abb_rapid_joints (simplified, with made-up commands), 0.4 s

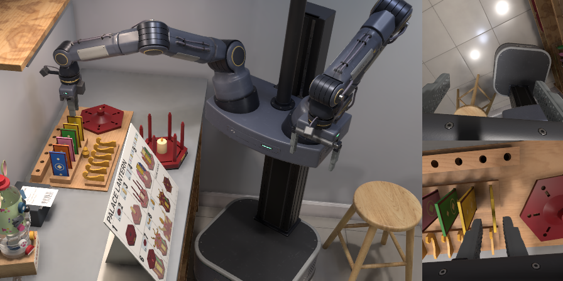R joints 6 59 -75 68 48 70 -8, 461 -561 161, 0 0 -100, -86 -51 0, 26. L joints 2 -1 0 114 -22 67 6, 344 283 310, 0 0 -100, 0 -100 0, 110. Torso joints 585. Base. Camera 1508 696 1292, -66 -43 -62, -58 82 5
T_ROB_R: MoveAbsJ [5.7,58.9,-74.5,67.9,48.0,70.4,-8.2], v10, fine, tool0;
T_ROB_R: g_MoveTo 26.2;
T_ROB_L: MoveAbsJ [1.6,-0.8,-0.5,114.2,-21.7,67.3,6.5], v10, fine, tool0;
T_ROB_L: g_MoveTo 110.0;
Set_torso [585.2];
Set_base [0.0,0.0,0.0];

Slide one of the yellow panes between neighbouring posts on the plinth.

T_ROB_R: MoveAbsJ [6.7,59.5,-73.9,66.9,48.2,70.4,-8.1], v20, fine, tool0;
T_ROB_L: MoveAbsJ [1.6,-0.7,-0.5,114.2,-21.8,67.3,6.5], v10, fine, tool0;
